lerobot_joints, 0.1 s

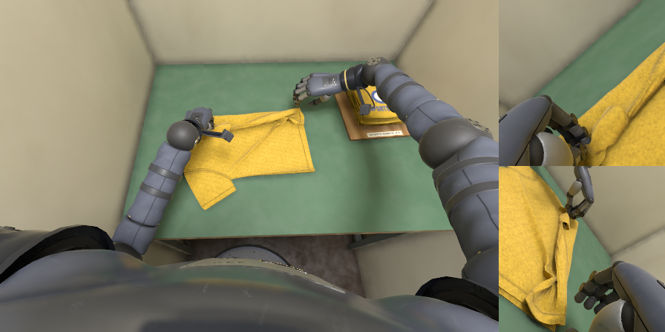R joints 64 18 -74 32 129 -65 -113, 664 -107 838, 23 31 -92, -17 95 27, 31, tips 15 25 124, 21 71 125, 4 71 125, -13 71 122, -28 73 110. L joints 2 11 -13 110 -5 -62 23, 530 197 810, 20 1 -98, -98 -7 -20, 0, tips 11 -51 120, 21 -55 126, 4 -58 126, -12 -50 122, -28 -52 109. Torso joints 725. Base. Head 8 63. Camera 113 8 1416, 45 6 -89, 13 -99 0
{"right_j1.pos": 64.1, "right_j2.pos": 18.3, "right_j3.pos": -73.9, "right_j4.pos": 31.6, "right_j5.pos": 129.4, "right_j6.pos": -65.4, "right_j7.pos": -113.2, "right_grip.pos": 33, "right_thumb_x.pos": 15.3, "right_thumb_y.pos": 24.6, "right_thumb_z.pos": 124.1, "right_index_x.pos": 21.2, "right_index_y.pos": 70.9, "right_index_z.pos": 125.0, "right_middle_x.pos": 3.9, "right_middle_y.pos": 70.9, "right_middle_z.pos": 125.0, "right_ring_x.pos": -12.6, "right_ring_y.pos": 70.7, "right_ring_z.pos": 122.0, "right_little_x.pos": -27.6, "right_little_y.pos": 72.7, "right_little_z.pos": 109.6, "left_j1.pos": 1.6, "left_j2.pos": 11.5, "left_j3.pos": -13.2, "left_j4.pos": 109.5, "left_j5.pos": -5.4, "left_j6.pos": -62.4, "left_j7.pos": 22.6, "left_grip.pos": 0, "left_thumb_x.pos": 11.0, "left_thumb_y.pos": -50.6, "left_thumb_z.pos": 119.8, "left_index_x.pos": 20.9, "left_index_y.pos": -55.2, "left_index_z.pos": 125.8, "left_middle_x.pos": 3.8, "left_middle_y.pos": -58.3, "left_middle_z.pos": 126.0, "left_ring_x.pos": -12.4, "left_ring_y.pos": -49.6, "left_ring_z.pos": 121.8, "left_little_x.pos": -28.0, "left_little_y.pos": -51.9, "left_little_z.pos": 109.2, "t1.pos": 725.0, "forward.pos": 0.0, "left.pos": 0.0, "turn_left.pos": 0.0, "pan.pos": 7.6, "tilt.pos": 63.2}

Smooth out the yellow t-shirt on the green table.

{"right_j1.pos": 62.1, "right_j2.pos": 21.0, "right_j3.pos": -74.9, "right_j4.pos": 38.0, "right_j5.pos": 129.6, "right_j6.pos": -58.7, "right_j7.pos": -114.5, "right_grip.pos": 31, "right_thumb_x.pos": 15.3, "right_thumb_y.pos": 23.6, "right_thumb_z.pos": 124.1, "right_index_x.pos": 21.2, "right_index_y.pos": 69.1, "right_index_z.pos": 125.0, "right_middle_x.pos": 3.9, "right_middle_y.pos": 69.9, "right_middle_z.pos": 125.0, "right_ring_x.pos": -12.6, "right_ring_y.pos": 70.5, "right_ring_z.pos": 122.1, "right_little_x.pos": -27.5, "right_little_y.pos": 72.4, "right_little_z.pos": 109.6, "left_j1.pos": 1.6, "left_j2.pos": 11.5, "left_j3.pos": -13.1, "left_j4.pos": 109.5, "left_j5.pos": -5.5, "left_j6.pos": -62.3, "left_j7.pos": 22.6, "left_grip.pos": 0, "left_thumb_x.pos": 19.0, "left_thumb_y.pos": -72.7, "left_thumb_z.pos": 106.7, "left_index_x.pos": 19.4, "left_index_y.pos": -35.3, "left_index_z.pos": 116.4, "left_middle_x.pos": 4.8, "left_middle_y.pos": -46.6, "left_middle_z.pos": 120.6, "left_ring_x.pos": -12.4, "left_ring_y.pos": -50.0, "left_ring_z.pos": 121.8, "left_little_x.pos": -28.0, "left_little_y.pos": -51.8, "left_little_z.pos": 109.2, "t1.pos": 724.7, "forward.pos": 0.0, "left.pos": 0.0, "turn_left.pos": 0.0, "pan.pos": 7.6, "tilt.pos": 63.2}
